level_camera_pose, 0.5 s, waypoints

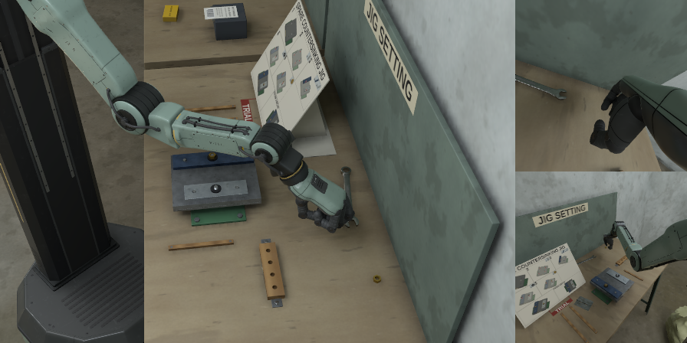R 150 1120 975, 0 100 -1, 95 0 -31, 13, tips 22 33 128, 23 79 130, 8 52 89, -13 48 80. Base. Camera 1223, 0 70 72, 100 0 0
R538780494500600499595500469013t500500500i500500500m500500500r500500500 B500500500

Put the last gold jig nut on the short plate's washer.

R537780494500600500595500469013i500499500 B594500501
